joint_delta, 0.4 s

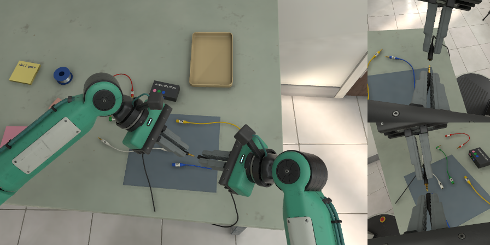R joints 36 -7 -58 72 75 -73 114, 436 267 174, -40 69 -60, 87 49 0, 8. L joints -21 28 17 120 73 -78 121, 404 320 171, 36 -64 -68, -86 -50 1, 6. Torso joints 823. Camera 305 101 820, 20 37 -91, 81 -58 -6

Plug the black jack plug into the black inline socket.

R500500500500500500500492 L501501500500500499501494
